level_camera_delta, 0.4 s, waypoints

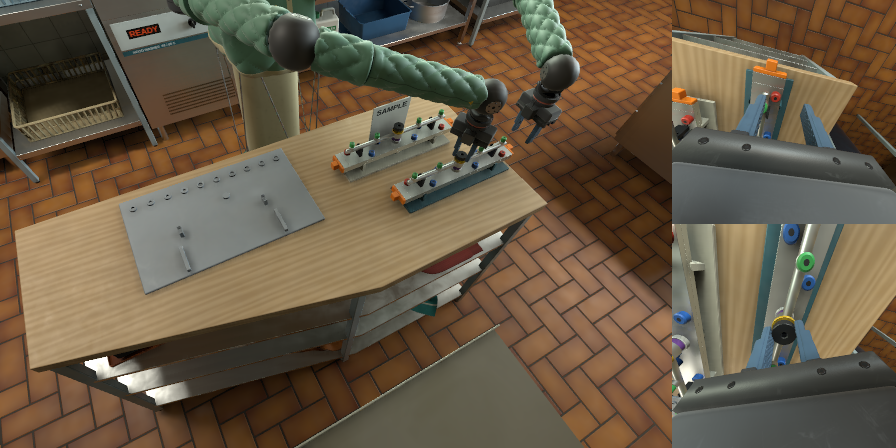R 416 822 800, 0 100 0, 83 0 -56, 30. L 604 789 866, 0 100 0, 48 0 -88, 49. Base. Camera 938, 4 84 55, 100 -5 0

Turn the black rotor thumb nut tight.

R501500499500499499515 L500500500 B500500500
